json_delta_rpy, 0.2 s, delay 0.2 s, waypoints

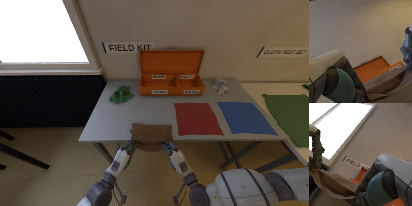R 466 -65 822, 79 38 -47, 43 21 88, 0, tips 18 50 153, 28 62 155, 5 62 155. L 468 111 829, 80 -38 -46, -42 19 -89, 0, tips 16 -48 154, 26 -62 155, 5 -62 155. Base. Head 0 45. Camera 197 0 1446, 71 0 -71, 0 -100 0

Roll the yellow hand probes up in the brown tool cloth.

{"right": {"position": {"x": 5.0, "y": 0.0, "z": 25.0}, "rotation": {"roll": -0.9, "pitch": 9.6, "yaw": 0.0}, "thumb": {"thumb_x": 6.5, "thumb_y": 26.0, "thumb_z": -10.4}, "index": {"index_x": 1.3, "index_y": -18.0, "index_z": -7.2}, "middle": {"middle_x": 1.3, "middle_y": -8.1, "middle_z": -3.6}}, "left": {"position": {"x": 0.0, "y": -5.0, "z": 25.0}, "rotation": {"roll": 0.4, "pitch": 9.1, "yaw": -0.8}, "thumb": {"thumb_x": 7.5, "thumb_y": -28.0, "thumb_z": -10.6}, "index": {"index_x": 2.4, "index_y": 17.6, "index_z": -7.3}, "middle": {"middle_x": 1.4, "middle_y": 9.7, "middle_z": -5.2}}, "base": {"forward": 0.3, "left": -0.1, "turn_left": 0.0}}
